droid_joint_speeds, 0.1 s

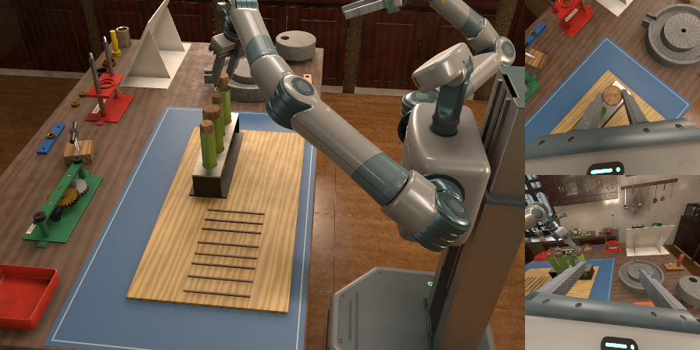R joints 85 131 -37 124 -52 55 13, 309 -539 356, 94 14 -31, 6 -97 -25, 128. L joints 119 -15 -86 45 -77 86 25, 666 -243 248, 31 -25 -92, -63 -78 0, 45. Torso joints 440. Base. Camera 335 1169 996, 12 -78 -61, -99 -14 0

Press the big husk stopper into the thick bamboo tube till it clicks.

[0.00, 0.00, 0.00, 0.00, 0.00, 0.00, 0.00, 0.00, -0.02, 0.01, -0.01, 0.05, -0.01, -0.02, 0.03, 0.73, 0.000, 0.000, 0.000, 0.00]
